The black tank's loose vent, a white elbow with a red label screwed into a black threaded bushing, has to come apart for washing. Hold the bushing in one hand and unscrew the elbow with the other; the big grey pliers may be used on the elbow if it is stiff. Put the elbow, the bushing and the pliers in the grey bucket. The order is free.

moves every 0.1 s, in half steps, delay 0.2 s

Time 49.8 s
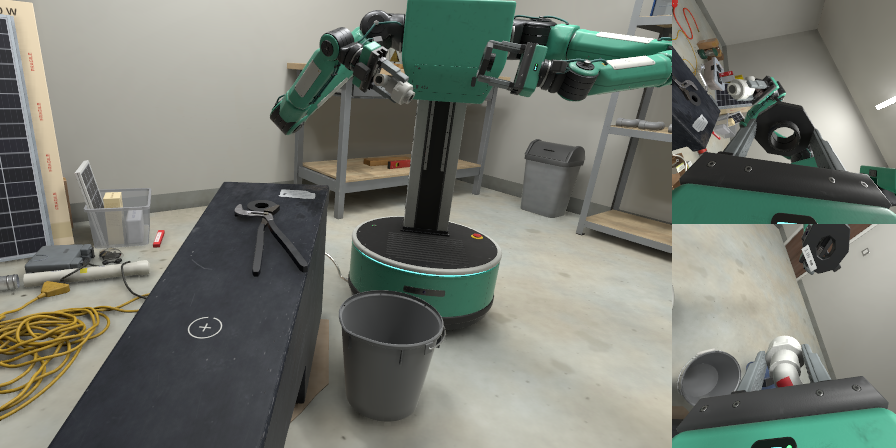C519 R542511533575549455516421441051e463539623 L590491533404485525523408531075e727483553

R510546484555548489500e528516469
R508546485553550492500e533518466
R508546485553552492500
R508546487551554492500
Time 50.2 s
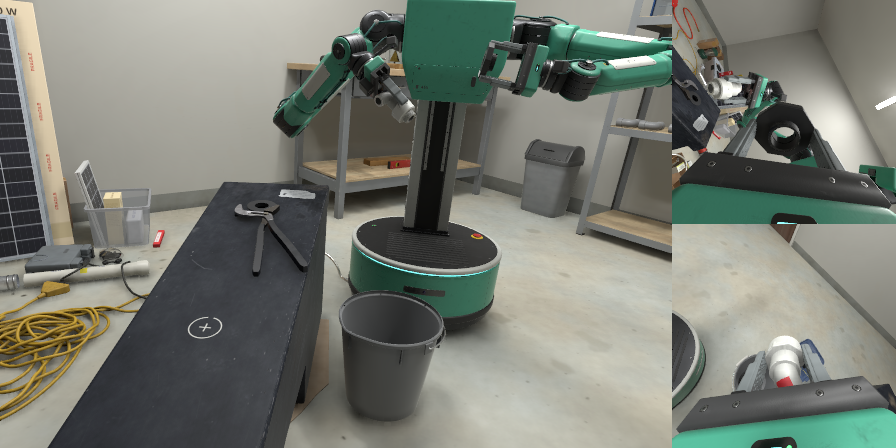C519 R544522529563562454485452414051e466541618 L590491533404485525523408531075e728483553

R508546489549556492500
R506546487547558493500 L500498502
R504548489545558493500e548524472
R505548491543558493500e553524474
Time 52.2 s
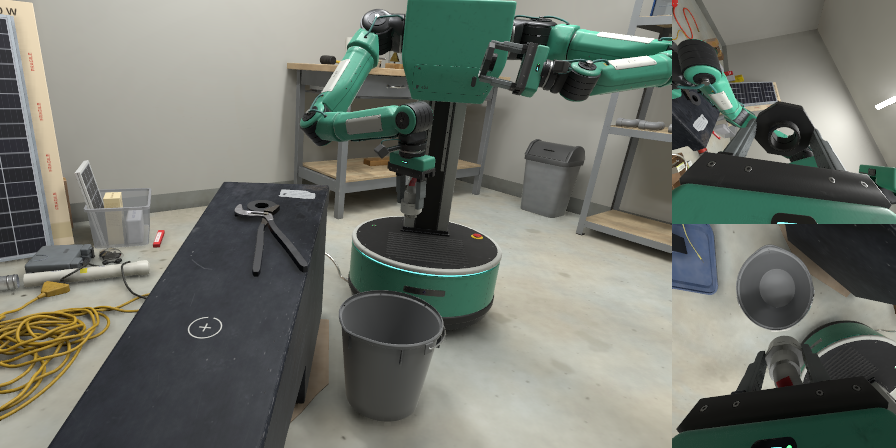C519 R552582515509599509441498581051e491540585 L591491533404485525523408531075e728483553

R502556500500506502500
R498528500
hold
hold
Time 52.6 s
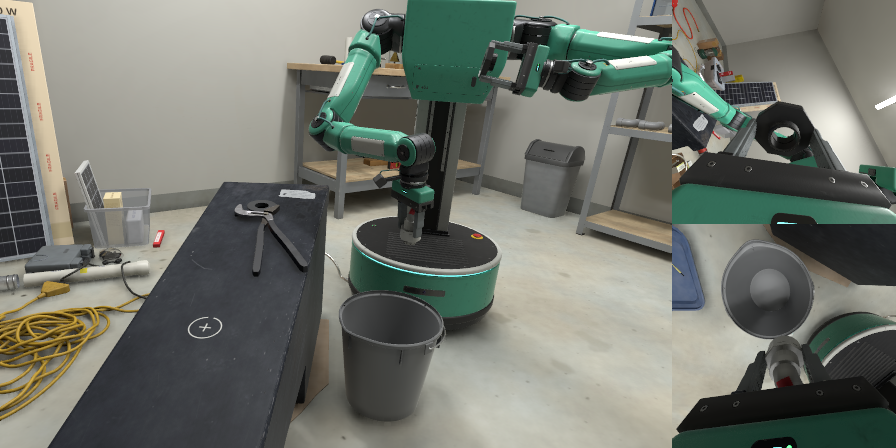C519 R553597514507599512450493587051e498544585 L591491533404485525523408531075e728483553

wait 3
R498498500 L496498503
R496498501
hold
hold
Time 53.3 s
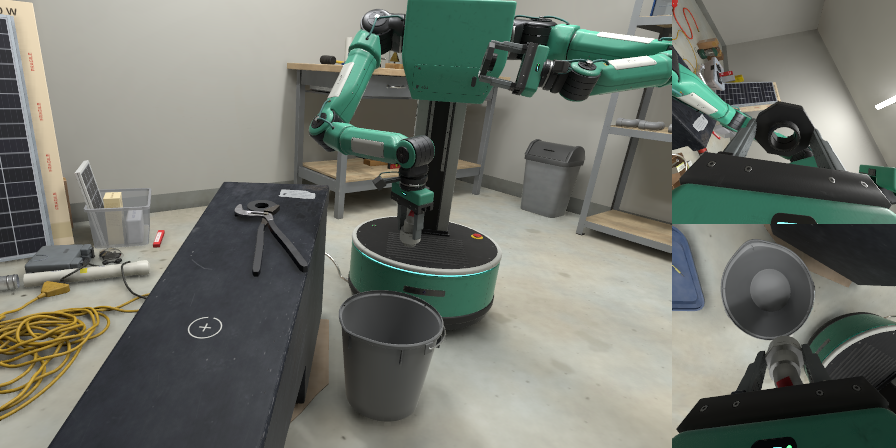C519 R553598514507599512450493586051e498544585 L590491533404485525523408531075e728483553

L498498502
R500500502
R500518500502506502500
R502540498505512503500
R501564496507518505500
R501580496507520507500
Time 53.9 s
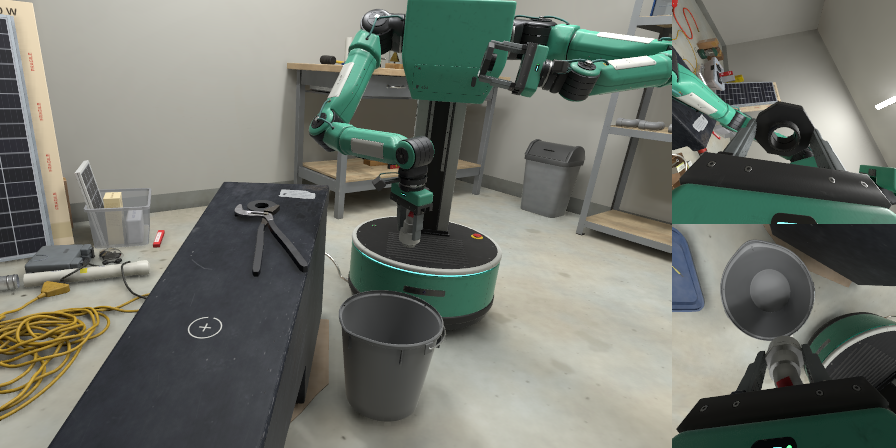C519 R553599514507599513452492587051e498544585 L590491533404485525523408531075e728483553

R501590496507522509500
R503594495507520507500
R502596498505514505500
R500594500
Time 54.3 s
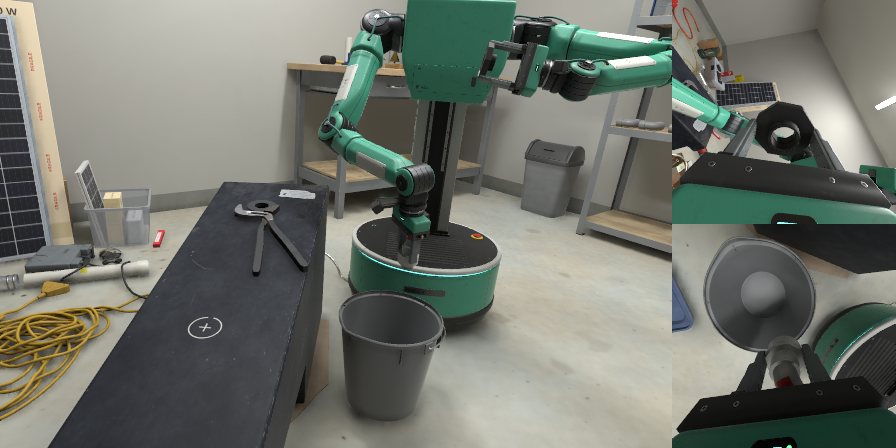C519 R553616513505598518465485592051e507546583 L590491533404485525523408531075e728483553

R500590500
R500582500498502500500
R500564500
R500544500
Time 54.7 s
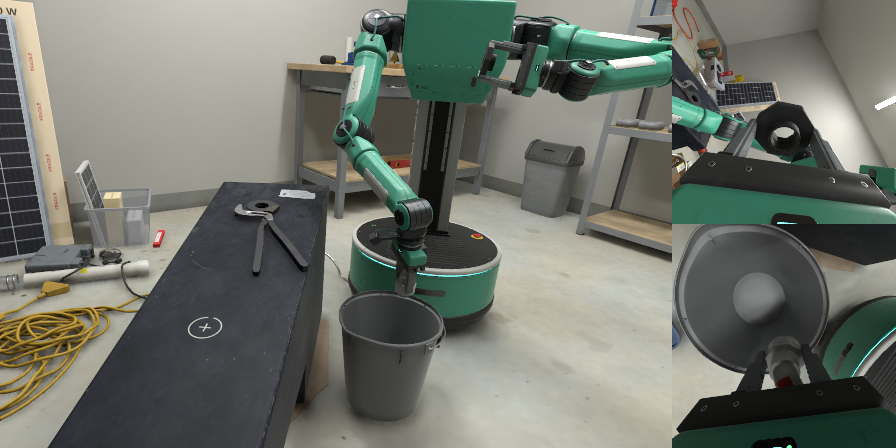C519 R553636512503598521471481594051e518547580 L590491533404485525523408531075e728483553

R498522500
hold
hold
R500496502
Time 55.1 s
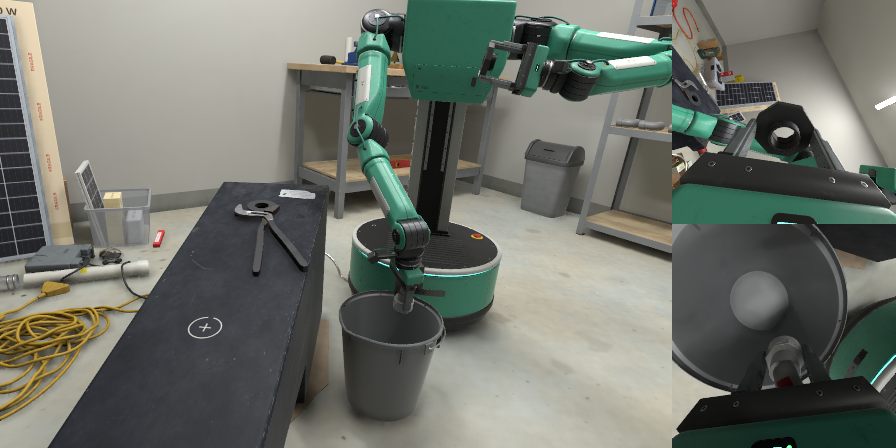C519 R553647512503598520472482594051e527545577 L590491533404485525523408531075e728483553

hold
hold
R500500502 L498500502
R500506502e510508498 L498506502e498508498
R500514500e508520499 L498516502e498520498
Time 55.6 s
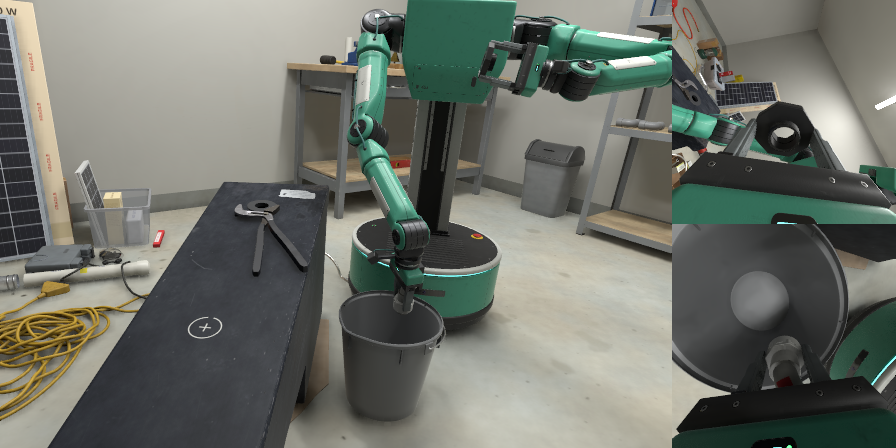C519 R553647512503598520472482594051e527545577 L590491533404485525523408531075e728483553

R498526502e504530499 L498526502e498530498
R498534500e503534495 L498534502e498538498
R498542502e509536494 L498544502e498544498
R500546500e517534491 L498548502e498546498
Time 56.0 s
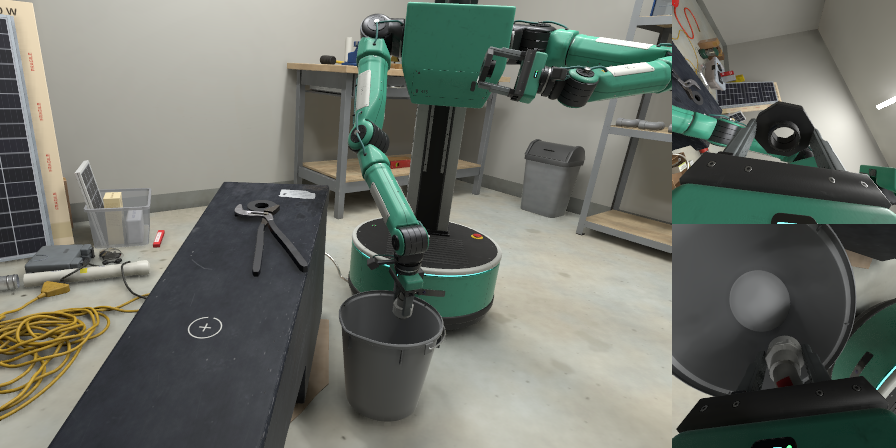C519 R553652512503598520472482594051e527549577 L590495533404485525523408531075e728486553

R500546502e515534492 L498546502e498544498
R500540500e509536494 L498542502e498542498
R500534502e502540498 L498536502e498540498
R500536502e504538497 L498536502e498540498
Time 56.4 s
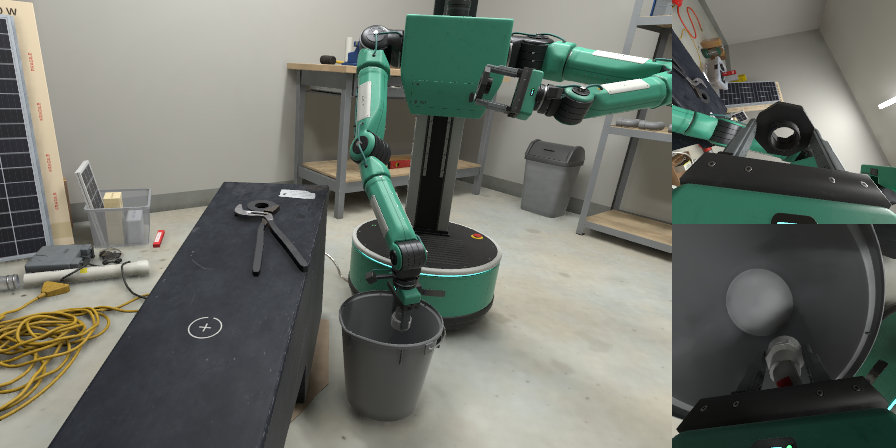C519 R553662512503598520472482594051e529557576 L590506533404485525523408531075e727495553

R498536502e504538497 L498536502e498540498
R500536500e503536495 L500536500e498540498
R500538502e505538495 L500540502e498542498
R500538502e506538497 L498540502e498542498
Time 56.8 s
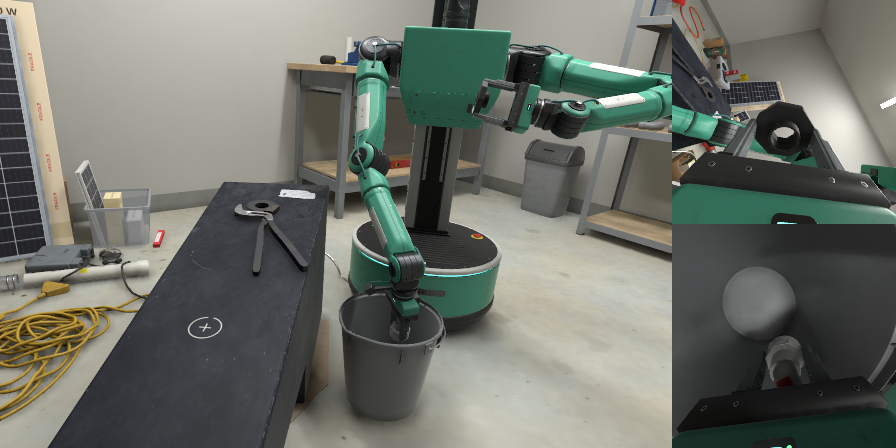C519 R553670512503598520472482594051e529565577 L590514533404485525523408531075e727504553

R500536502e504538497 L498538502e498542498
R498536500e504538497 L498536502e498540498
R498536500e502540498 L498536502e498540498
R500538502e504540497 L498538502e498542498
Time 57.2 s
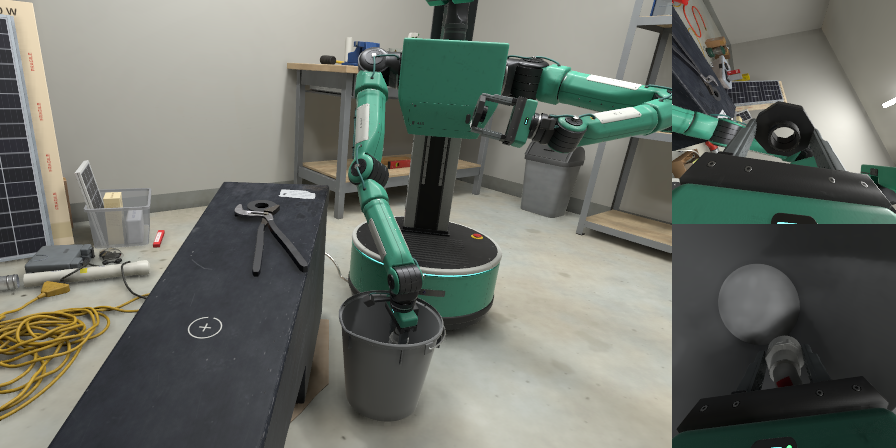C519 R553679512503598520472482594051e529574576 L590522533404485525523408531075e727512553

R500538502e504540497 L498538502e498542498
R500538502e506538497 L500540502e498542498
R500536500e504538497 L498538502e498540498
R500536500e504538497 L498538500e498542498
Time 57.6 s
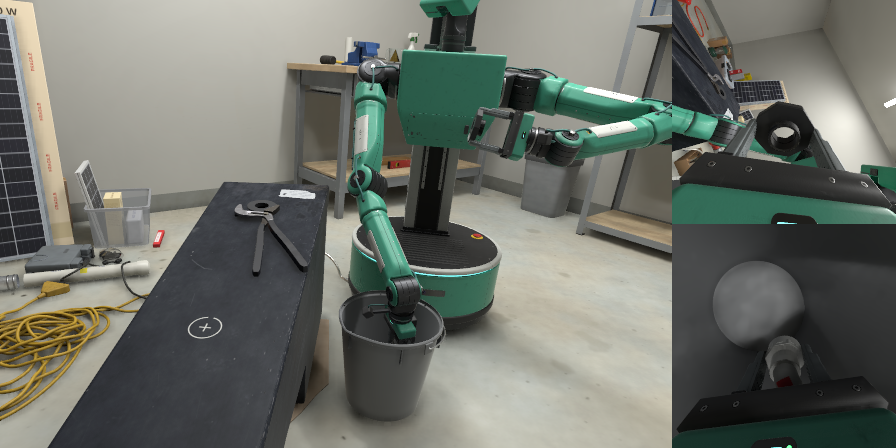C519 R553687512503598520472482594051e529582576 L590531533404485525523408531075e727521553

R500536500e504538497 L498538500e498542498
R500536502e502538498 L500538502e498540498
R500538502e504538497 L498538502e498540498
R498536500e502540498 L498536502e498540498
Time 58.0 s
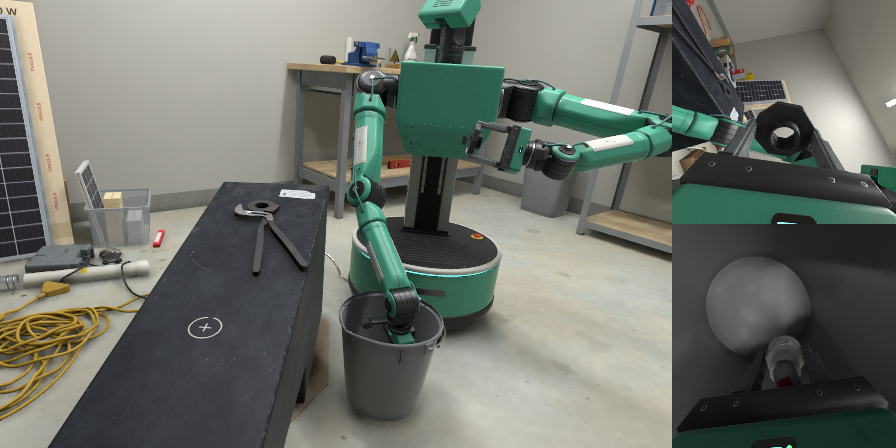C519 R553696512503598520472482594051e529591576 L590540533404485525523408531075e727530553

R500536500e504540497 L498538502e498542498
R500538502e504540497 L500538502e500542498
R500534502e498542500 L500534502e500540498
R500524500e488544504 L498524502e500534498
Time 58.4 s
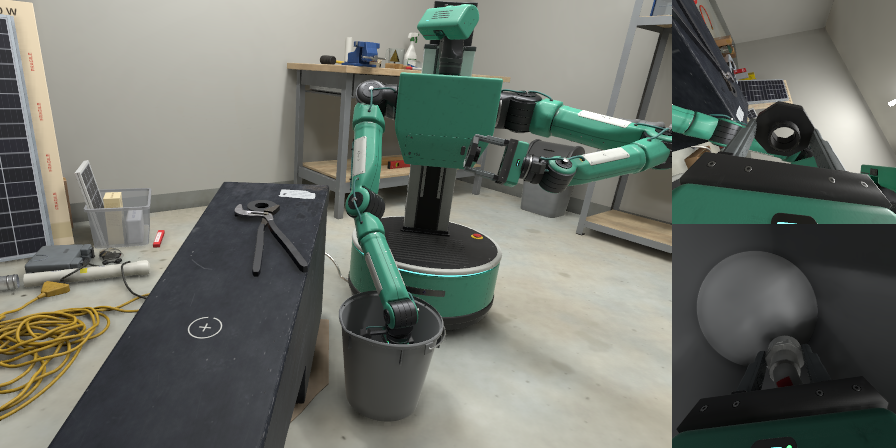C519 R553704512503598520472482594051e529599576 L590548533404485525523408531075e727538553

R500514500e492530503 L498514502e500522498
Re500510500
hold
hold
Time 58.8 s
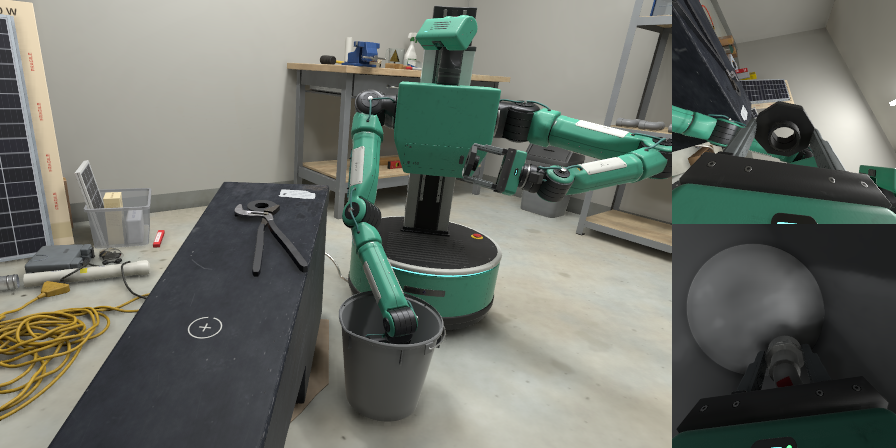C519 R554709512503598520472482594051e527608577 L590553533404485525523408531075e728545553

hold
hold
R498498500500500500515
hold
hold
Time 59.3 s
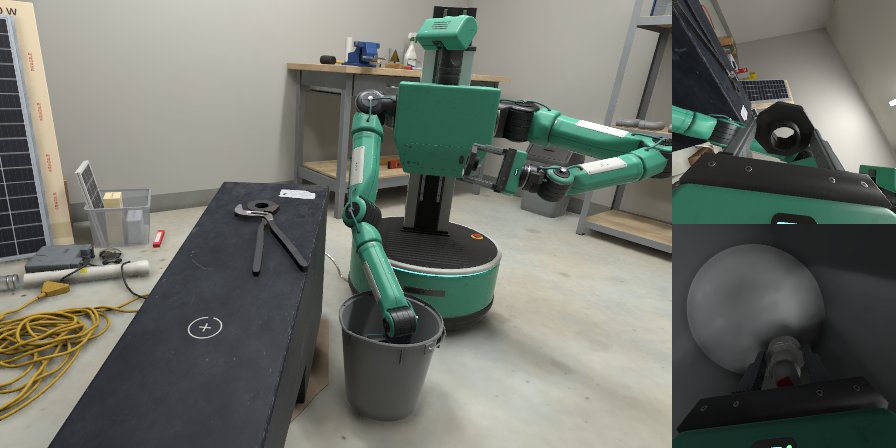C519 R553709512503598520472482594051e527608577 L590553533404485525523408531075e728545553

hold
hold
hold
R500496502 L498496500
